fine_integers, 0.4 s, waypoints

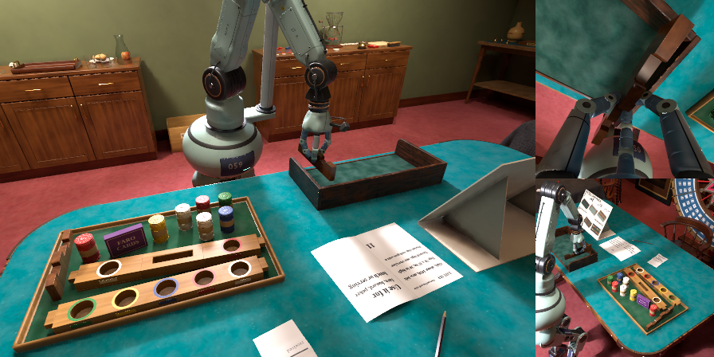R 329 148 120, 1 -1 -100, -12 -99 1, 16, tips 0 -14 149, 13 11 148, -13 11 147. Base. Camera 1025 -402 558, -76 41 -51, 48 88 -2
32867,14794,11999,31248,-1943,220,1649,0,-1435,14920,1283,1149,14781,-1298,1124,14709,0,0,0

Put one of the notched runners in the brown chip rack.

33096,16869,6535,31244,-2751,269,177,0,1060,13538,549,-584,14084,-572,-539,14061,-21,-8,-2
